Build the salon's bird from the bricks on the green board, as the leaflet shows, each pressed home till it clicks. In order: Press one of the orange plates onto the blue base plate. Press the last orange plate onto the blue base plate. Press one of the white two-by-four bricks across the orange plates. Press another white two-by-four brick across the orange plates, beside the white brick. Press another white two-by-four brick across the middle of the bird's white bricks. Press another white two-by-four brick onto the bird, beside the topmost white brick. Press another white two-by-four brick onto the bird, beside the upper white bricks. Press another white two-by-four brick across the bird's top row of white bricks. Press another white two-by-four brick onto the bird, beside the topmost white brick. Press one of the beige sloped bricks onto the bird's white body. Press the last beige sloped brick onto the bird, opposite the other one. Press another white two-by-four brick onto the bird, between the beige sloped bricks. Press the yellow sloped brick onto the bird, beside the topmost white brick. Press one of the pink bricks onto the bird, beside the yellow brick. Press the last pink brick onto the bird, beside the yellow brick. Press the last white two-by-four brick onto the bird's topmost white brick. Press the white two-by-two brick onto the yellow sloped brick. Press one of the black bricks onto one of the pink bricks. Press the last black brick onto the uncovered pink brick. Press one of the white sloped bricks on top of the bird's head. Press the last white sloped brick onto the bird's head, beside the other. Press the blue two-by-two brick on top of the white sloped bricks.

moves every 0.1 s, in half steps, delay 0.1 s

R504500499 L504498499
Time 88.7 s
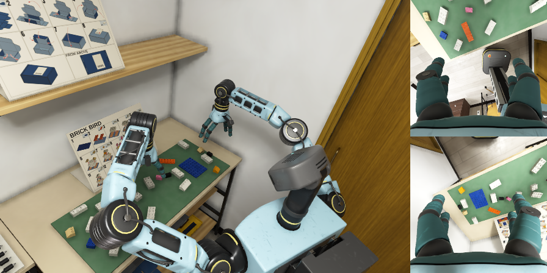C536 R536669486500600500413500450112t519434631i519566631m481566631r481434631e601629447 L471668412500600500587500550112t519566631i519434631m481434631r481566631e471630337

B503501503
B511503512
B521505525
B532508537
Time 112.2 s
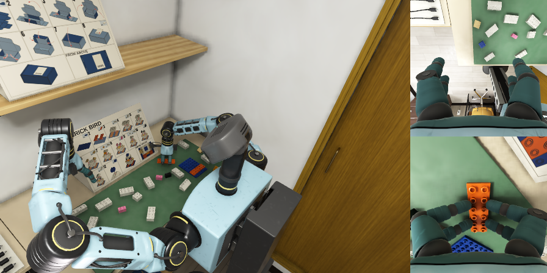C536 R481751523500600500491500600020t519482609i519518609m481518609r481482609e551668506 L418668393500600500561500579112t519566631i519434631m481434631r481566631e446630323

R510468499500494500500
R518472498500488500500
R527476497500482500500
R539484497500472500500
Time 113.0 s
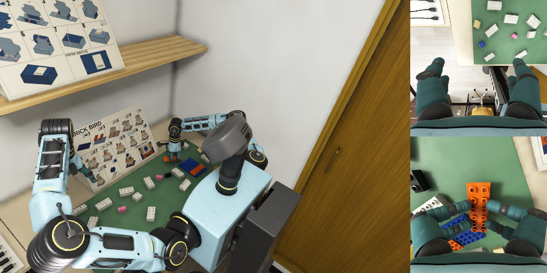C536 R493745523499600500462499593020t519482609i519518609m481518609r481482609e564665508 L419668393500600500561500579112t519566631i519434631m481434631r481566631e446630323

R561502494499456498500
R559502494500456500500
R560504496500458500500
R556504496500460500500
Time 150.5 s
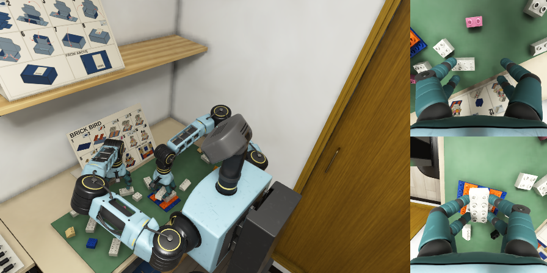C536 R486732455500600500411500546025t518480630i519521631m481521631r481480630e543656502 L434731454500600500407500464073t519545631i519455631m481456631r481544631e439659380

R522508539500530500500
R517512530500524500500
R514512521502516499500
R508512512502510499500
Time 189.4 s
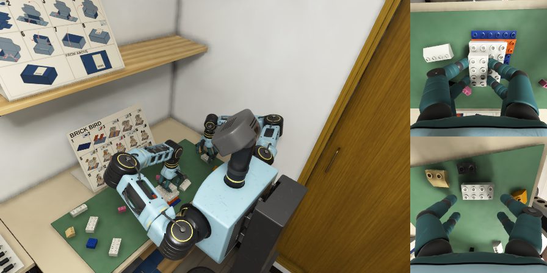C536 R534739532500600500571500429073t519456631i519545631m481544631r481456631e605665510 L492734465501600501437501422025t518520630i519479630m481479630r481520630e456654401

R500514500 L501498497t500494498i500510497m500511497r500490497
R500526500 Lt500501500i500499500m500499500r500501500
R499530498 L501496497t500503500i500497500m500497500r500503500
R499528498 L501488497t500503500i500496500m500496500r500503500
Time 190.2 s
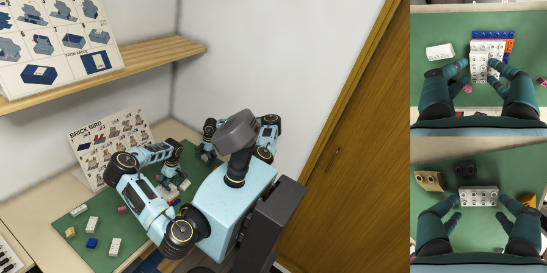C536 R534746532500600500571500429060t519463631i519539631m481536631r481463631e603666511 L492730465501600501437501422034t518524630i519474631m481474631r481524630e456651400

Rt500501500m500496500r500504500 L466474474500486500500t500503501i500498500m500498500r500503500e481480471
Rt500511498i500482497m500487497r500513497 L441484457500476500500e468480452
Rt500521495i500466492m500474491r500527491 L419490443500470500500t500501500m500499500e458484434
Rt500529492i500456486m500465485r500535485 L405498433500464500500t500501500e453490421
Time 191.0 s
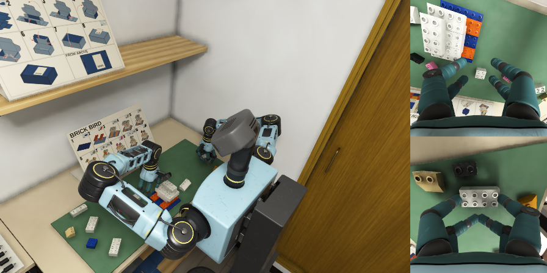C536 R534746532500600500571500429057t519466631i519538631m481505624r481494624e604666511 L466726448500600502467502406040t518528631i519472631m481472631r481528631e443647376

R501498497 L391514424498458501500e477508415
R501490497 L391516424498458501500e482510417
R499480498 L391518424498458501500e486514424
R498468494 L391518424498456501500e490516429
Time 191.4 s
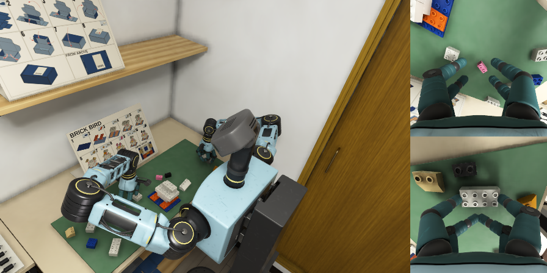C536 R534745532500600500571500429057t519466631i519539631m481505624r481494624e604666511 L447729435501600501492501400040t518528631i519472631m481472631r481528631e439649360

R494462487 L391518424498456501500e494516434
R483456470 L391520424499458503500e497518442
R470454451500498500500 L393520425499458503500e497528444
R454454429500496500500 L393520425499458503500e497536450
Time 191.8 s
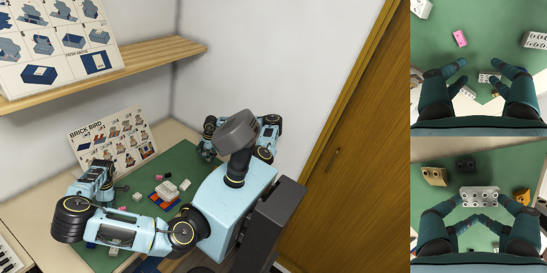C536 R532739529500600500571500429057t519466631i519539631m481505624r481494624e604665511 L428733422500600501518501402040t518528631i519472631m481472631r481528631e438653348

R444454412500496500500 L393520425498460501500
R436456401500496500500 L402520430498462501500
R435458398500496500500 L411520438498466501500
R434462396498494501500 L427516449499472503500
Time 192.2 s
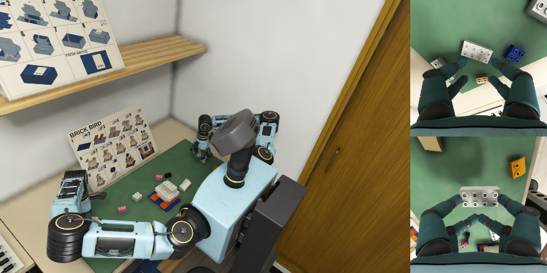C536 R522731514500600501573500431057t519466631i519539631m481505624r481494624e596661514 L409736409501600500541500409040t518528631i519472631m481472631r481528631e438658342

R436466395 L441512459499478503500
R434468394498496501500e410466508 L460506471501484502500
R434470394498496501500e401464502 L476504481501490502500e499500504
R434472394498494501500 L489500491
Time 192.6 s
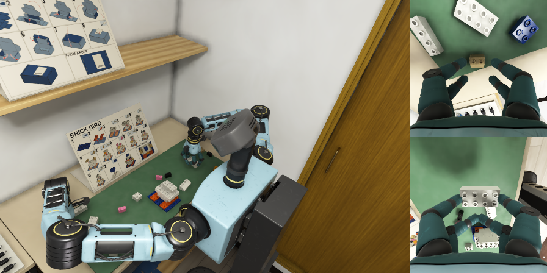C536 R511725496500600501574500433057t519466631i519539631m481505624r481494624e581656515 L399739402500600500553500415040t518528631i519472631m481472631r481528631e438660340

R433474392
R433476392498496501500 L500498500
R433478392498496501500
R434482396498494501500
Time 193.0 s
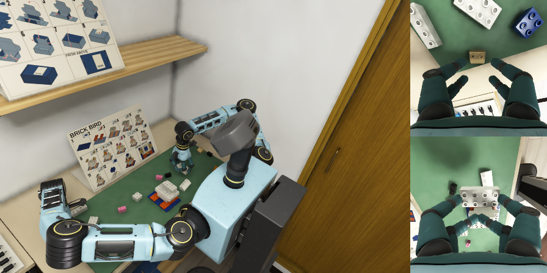C536 R499720478501600501576500435057t519466631i519539631m481505624r481494624e562651512 L398739402500600500554500416040t518528631i519472631m481472631r481528631e438659341

R436488400e397484460
R443494410499496503500e409488457
R452500423e425494460
R465508442499498503500e445500468
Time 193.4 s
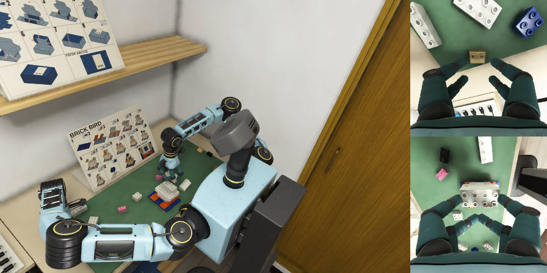C536 R488719461501600501578500438057t519466631i519539631m481505624r481494624e545648505 L398739402500600500554500416040t518528631i519472631m481472631r481528631e438659341

R475516460
R488526479
R497532491
R501530497
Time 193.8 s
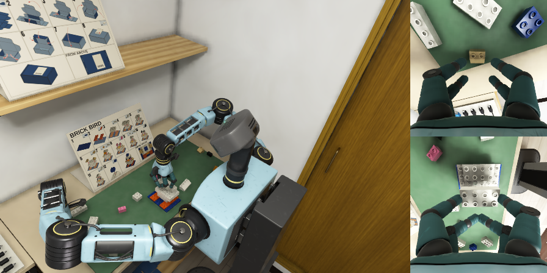C536 R483722454501600500578500438057t519466631i519539631m481505624r481494624e540650502 L398739402500600500554500416040t518528631i519472631m481472631r481528631e438659341

R503524501
R503514501
hold
hold
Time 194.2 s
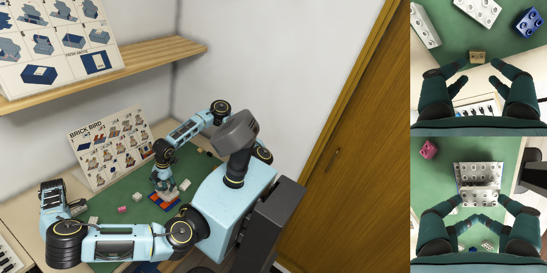C536 R483726454500600500578500438057t519466631i519539631m481505624r481494624e539651502 L398739402500600500554500416040t518528631i519472631m481472631r481528631e438659341

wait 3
R505500502 L504498501
L505498502
L505498502500498500500
hold
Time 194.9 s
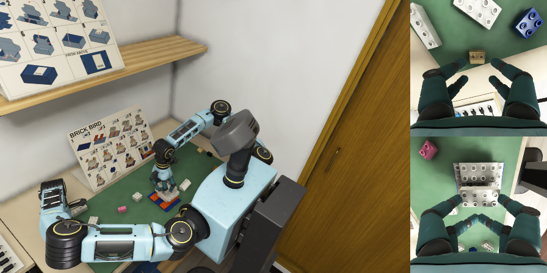C536 R483726454500600500578500438057t519466631i519539631m481505624r481494624e539651502 L398739402500600500554500416040t518528631i519472631m481472631r481528631e438659341

hold
R503498501
hold
R503500503
R501502504499500498500
R501508504
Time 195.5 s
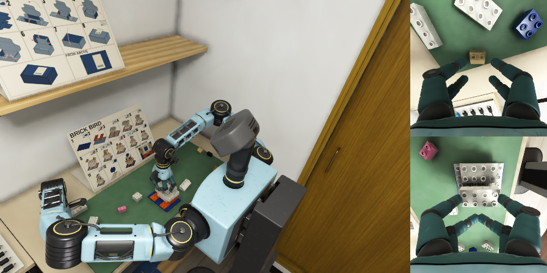C536 R483726455500600500578500438057t519466631i519539631m481505624r481494624e540651502 L398739402500600500555500416040t518528631i519472631m481472631r481528631e438659341

R501516502
R503520503
R506520504
R508518504
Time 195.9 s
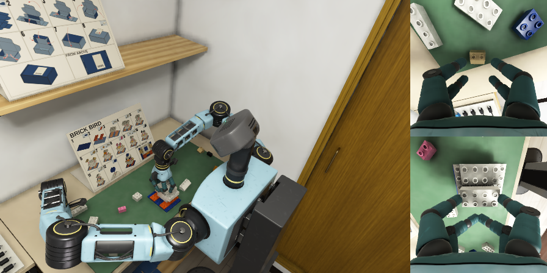C536 R483729455501600500578499438057t519466631i519539631m481505624r481494624e539653503 L398739402500600500555500416040t518528631i519472631m481472631r481528631e438659341

R505514502
R503510501
R503508501
R503508501
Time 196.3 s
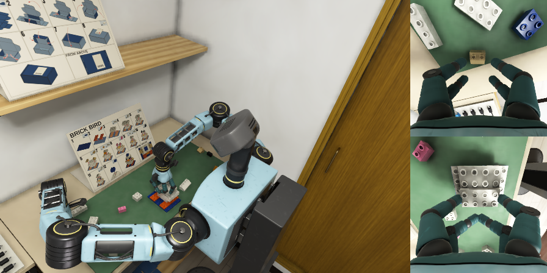C536 R483732455501600500578499438057t518466631i519539631m481505624r481494624e539654503 L398739402500600500555500416040t518528631i519472631m481472631r481528631e438659341

R504508501
R504506501
hold
hold
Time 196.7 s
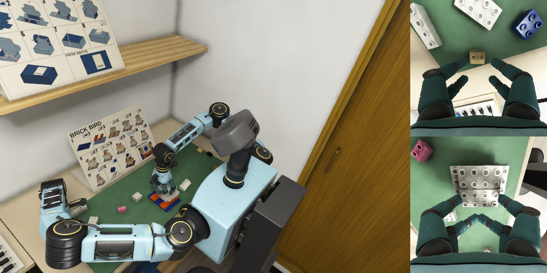C536 R483732455501600500578499438057t518466631i519539631m481505624r481494624e539654503 L398739402500600500555500416040t518528631i519472631m481472631r481528631e438659341

R502512499
R502520499501500497500
R503526501
R503528501502500499500
R503526501500500500500
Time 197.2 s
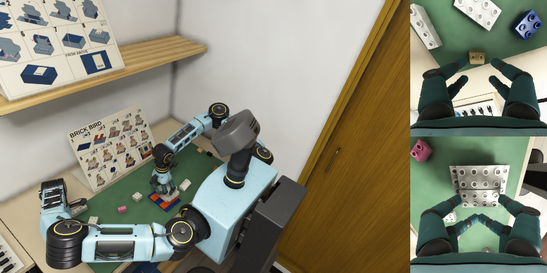C536 R483734455502600501578499438057t518466630i519539631m481505624r481494624e537655502 L399739402500600500555500416040t518528631i519472631m481472631r481528631e438659341

hold
R504512501
R504504501
hold
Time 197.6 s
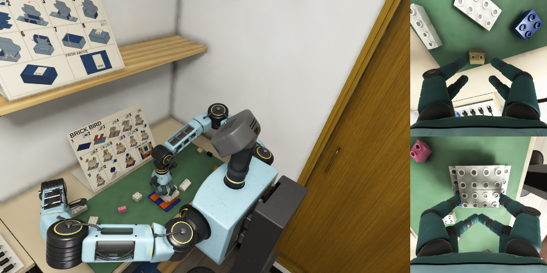C536 R483734455502600502578499438057t519466630i519539631m481505624r481494624e537655502 L398739402500600500555500416040t518528631i519472631m481472631r481528631e438659341

R504504501
hold
hold
R503502501t500524494i500463490m500491495r500509495 L499504503500502500500
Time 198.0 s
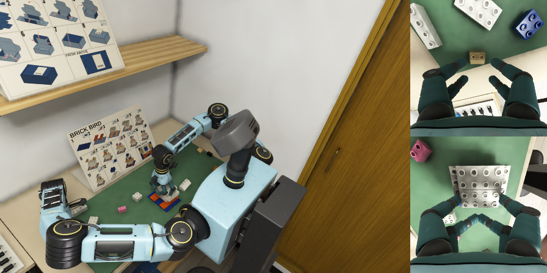C536 R483734455502600502578499438057t519466630i519539631m481505624r481494624e538655502 L398739402500600500555500416040t518528631i519472631m481472631r481528631e438659341

R503498501t500508499i500487499m500497499r500503499 L497514503
Rt500499500i500501500m500501500r500499500 L499526503
R504496501t500497500i500503500m500503500r500497500 L500532500
R504488499t500495500i500504500m500504500r500496500 L502528499
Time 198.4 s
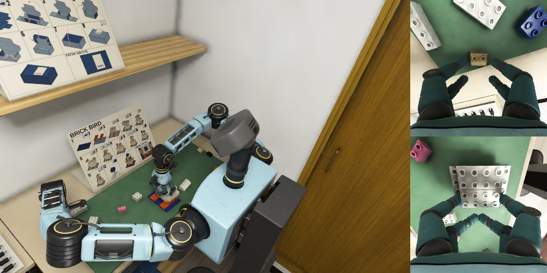C536 R483734455502600501578499438062t519464630i519542631m481507624r481492625e538655502 L398743402500600500554500416040t518528631i519472631m481472631r481528631e438661342

R504476499t500486500i500513500m500528506r500472506 L504522499t500495500i500504500m500505500r500496500
R503466501t500488500i500510500m500531506r500470506 L504514499
R505462507t500508501i500492500m500515505r500486505 Lt500495500i500504500
R512466521500502500500i500489500 L503502501t500495500i500504500m500504500r500496500
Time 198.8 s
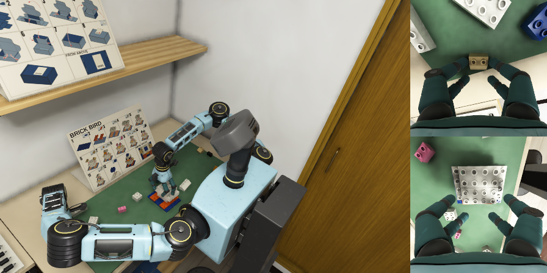C536 R483729456502600501578499438078t519455631i519549631m481532630r481468631e539653502 L398746402500600500554500416031t518523631i519476631m481476631r481524631e438662343

R523474541t500512500i500489500 Lt500495500i500504500m500504500
R535484570500504500500t500506500i500489500 Lt500501500i500499500m500504500r500496500
R544492595500506500500t500505500i500488500 Lt500501500m500504500r500496501
R552502613500508500500t500503499i500497499m500495499r500505499 Li500499500m500504500
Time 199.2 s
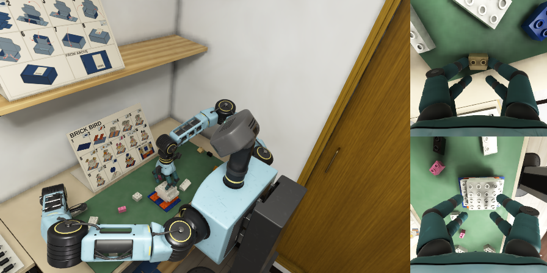C536 R488725466502600501577499436050t519468631i519534631m481529631r481471631e549652508 L398746402500600500554500416031t518523631i519476631m481481631r481520631e438662343

R556508620500508500500t500512497i500486497m500483495r500517495e598508538 Lm500504500r500496500
R560512623500508500500t500504499i500495499m500496499r500504499e600510531 Lm500504500r500495500
R560514623500506500500t500499501i500498501m500505501r500495501 Lm500504500r500495500
R558516624500506500500i500502501 Lm500504500r500495500
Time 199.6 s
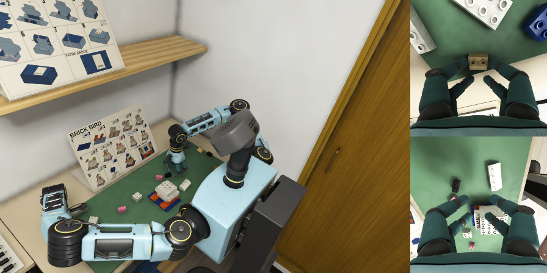C536 R498727488501600500574499433037t519474630i519527630m481522630r481478630e567654514 L398746402500600500554500416031t518523631i519475631m481485631r481515631e438662343

R558518624502508499500 L502498499m500504500r500495500
R558520624502508499500 L502490499t500495499i500507499m500506498r500493498
R558522624503508501500 L502478499t500484494i500523492m500520490r500480489
R558522624503508501500 L505468502500502500500t500498499i500503499m500502499r500498499
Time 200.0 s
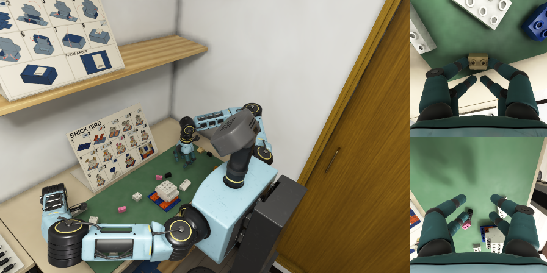C536 R507730509501600499571499429041t519472631i519528631m481528631r481472631e582658516 L398745402500600500554500416026t518520631i519478631m481493629r481506629e438662343

R558522624502508499500e546514497 L513464508500504500500t500490497i500517495m500511495r500488495
R558522624502508499500e537508496 L529462522500512500500t500480492i500531486m500523486r500476486
R557522622502506499500 L547464539500520500500t500475488i500538479m500530479r500470478
R553522615503506501500 L569468559500530500500t500476489i500537480r500471479
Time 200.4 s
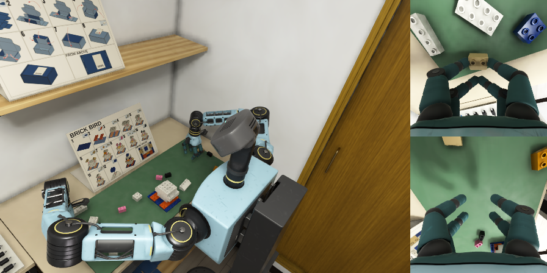C536 R517734531500600499568499426041t519472631i519528631m481528631r481472631e590661515 L402739406500600500548500412025t518519630i519478631m481495628r481505628e438659342

R549520604503506501500 L587470574500538500500t500476489i500537479e498476537
R541518587503506501500 L596474581500542500500
R532514569502504499500 L599476584499544498500
R521508548502504499500 L599480584499544498500
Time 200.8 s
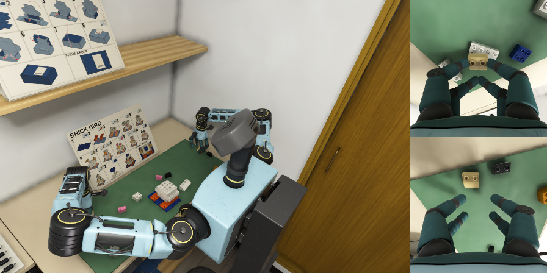C536 R525738547500600499565500424041t519472631i519528631m481528631r481472631e592663515 L417734420499600500526500403025t518519630i519478631m481495628r481505628e438655349

R513504531 L599482584499544498500e502486571
L599484584502544499500e505486576
R504500505 L602484585502546499500
L602484585502546499500
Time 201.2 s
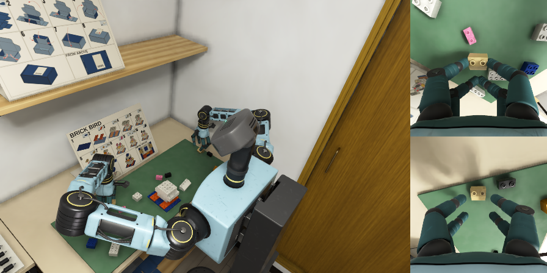C536 R527739552500600500564500423041t519472631i519528631m481528631r481472631e591663515 L435731435499600500499500400025t518519630i519478631m481495628r481505628e438653362

L599484584501544497500
L599488584501544497500e524500593
L599488584502544499500e530498593
L599488584502544499500e537502595
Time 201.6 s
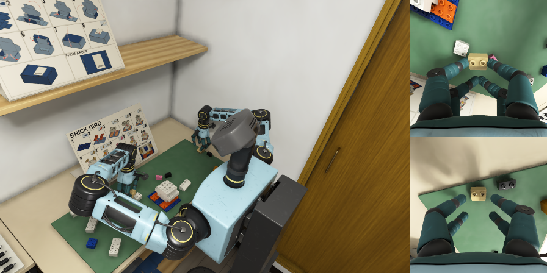C536 R527739552500600500564500423041t519472631i519528631m481528631r481472631e591663515 L452729451500600499472499404025t518519630i519478631m481495628r481505628e442652378

L598490582502544499500e542506591
L592490576502540499500e545512586
L583492569502536499500e545512575
L568492555502530499500e543508563
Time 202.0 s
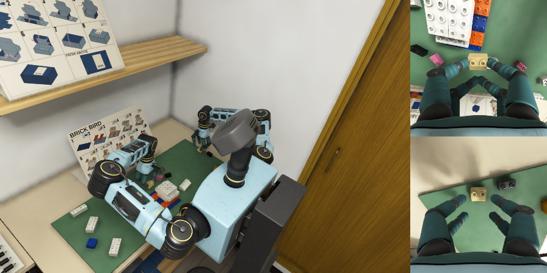C536 R527739552500600500564500423041t519472631i519528631m481528631r481472631e591663515 L469727465500600499449499414025t518519630i519478631m481495628r481505628e450653393

L553494543502526499500
L538496529502518499500
L526498519502512499500
L513498508
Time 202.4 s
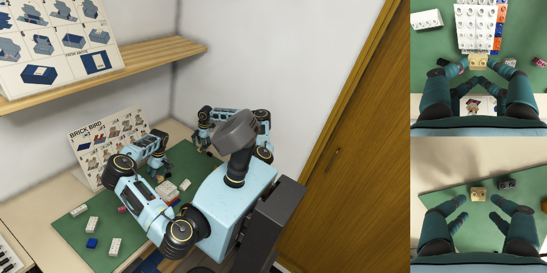C536 R527739552500600500564500423041t519472631i519528631m481528631r481472631e591663515 L476726472500600499439500421025t518519630i519478631m481495628r481505628e455654400

hold
hold
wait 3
R498498494 L496500495
hold
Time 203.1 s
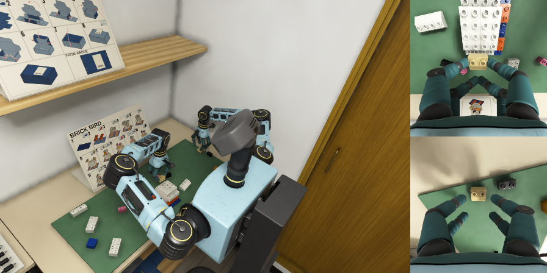C536 R527739552500600500564500423041t519472631i519528631m481528631r481472631e591663515 L477726472500600500438500422025t518519630i519478631m481495628r481505628e455655400

Lt500477490i500538478
hold
hold
L501502496504500499500
L499506492508498497500
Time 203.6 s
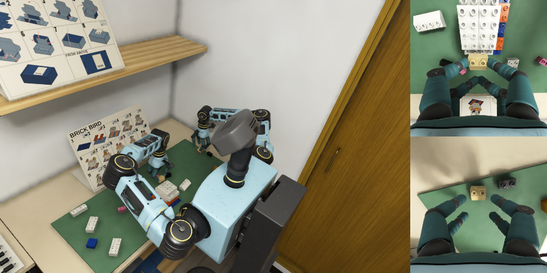C536 R526739551500600500564500423041t519472631i519528631m481528631r481472631e591663515 L477727472500600500438500422025t518519630i519478631m481495628r481505628e455655400

L499514492
L500520494
L502522495
R501498497 L504520494
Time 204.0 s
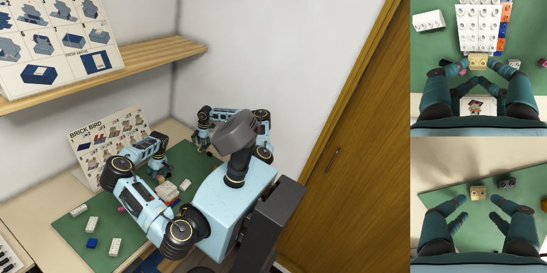C536 R526739551500600500564500423041t519472631i519528631m481528631r481472631e591663515 L477729471501600503438503421025t518519630i519478631m481495628r481505628e453656398

L504514494
L502510495
L501508497
L501508497
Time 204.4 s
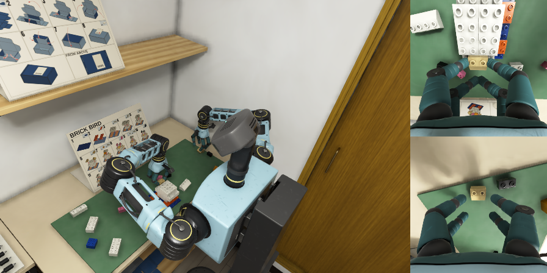C536 R526739551500600500564500423041t519472631i519528631m481528631r481472631e591663515 L477732471501600503438503421025t518519630i519478631m481495628r481505628e453657399

L501510497
L501512497
L501512496
L501512496
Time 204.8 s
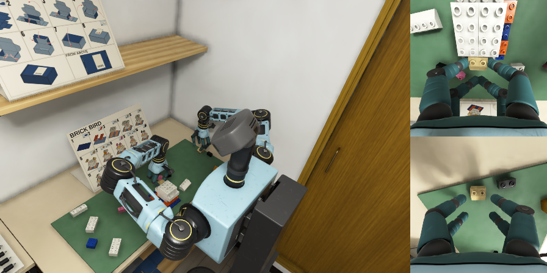C536 R526739551500600500564500423041t519472631i519528631m481528631r481472631e591663515 L477734471501600503438503421025t518519630i519478630m481495628r481505628e453658399

L501510496
L501512497
hold
L501510496
L501506496
L501502496
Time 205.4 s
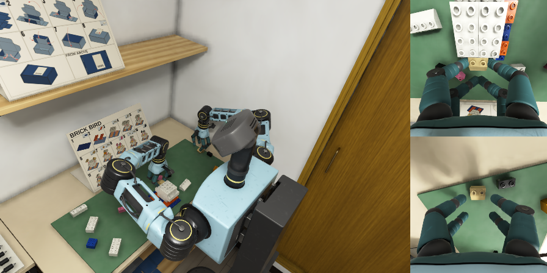C536 R526739551500600500564500423041t519472631i519528631m481528631r481472631e591663515 L477734471502600503438503421024t518519630i519479630m481495628r481505628e453659399

hold
hold
R499506496 L501500496t500483494i500530486m500523486r500477486
R499514496 L501498496t500494498i500511497m500508496r500492496
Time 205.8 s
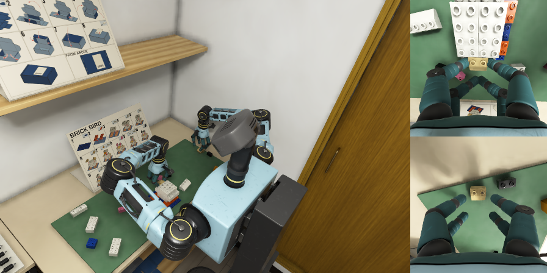C536 R526739551500600500564500423041t519472631i519528631m481528631r481472631e591663515 L477734471502600503439503421025t518519630i519478630m481495628r481505628e453658399

R499526496 L501496496t500501500i500499500m500499500r500501500
R501532497 L501494496t500503500i500497500m500497500r500503500
R501530497 L501486497t500505500i500496500m500495500r500505500
R501522497t500505500i500495500m500495500r500505500 L501476497t500509500i500492500m500484501r500517501
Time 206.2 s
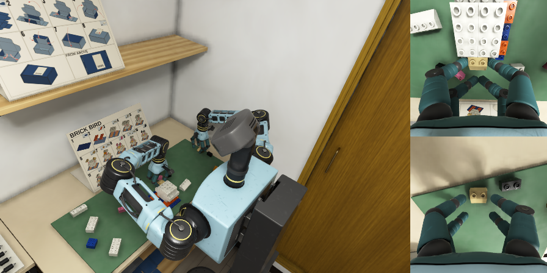C536 R526744551500600500564500423041t519472631i519528631m481528631r481472631e589665515 L477733471501600503439503421032t518523630i519475631m481491629r481508629e453658399

R501512497 L499466496500502500500t500506501m500483502r500518502e501482497
R499506498t500505500m500495500r500505500 L495460493t500502501i500496500m500485502r500515502e500476494
Rt500505500i500495500m500495500r500505500 L482464479500508500500i500501500m500491501r500509501
Rt500505500m500495500r500505500 L464474464500516500500
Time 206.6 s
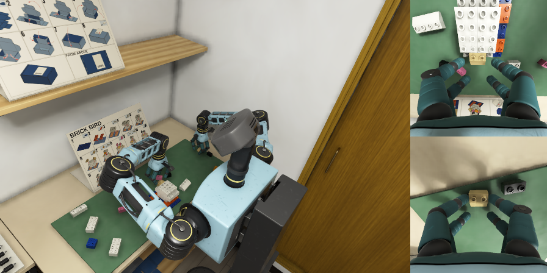C536 R526746551500600500564500423030t519477631i519523631m481523631r481478631e589665515 L476727470501600503437503422043t518528631i519469631m481474631r481526631e453654397

R501498496t500501500i500501500m500495500r500505500 L440488443500526500500
Ri500501500m500495500r500505500 L423500425498532501500t500501500
Rt500500499m500495500r500505500 L410508411498538501500i500501500m500499500r500501500e453500415
Rm500495500r500505500 L406514406498540501500
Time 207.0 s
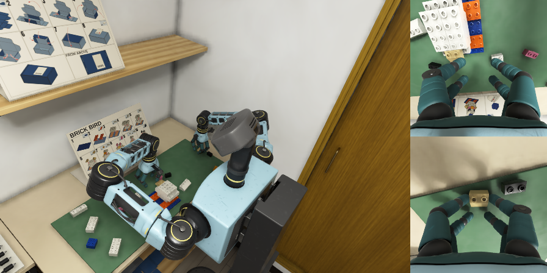C536 R526746551500600500564500423031t519478631i519524631m481517631r481484631e589665515 L464726459502600503424503435041t518529631i519471631m481472631r481528631e445654384

Rm500495500r500505500 L403518403498542501500
Rm500495500r500505500 L403522403496542501500
Rt500505499i500492498m500494498r500506498 L403526403497542503500e476516413
R501496497t500515495i500477492m500481490r500519490 L403528404497540503500e483512415
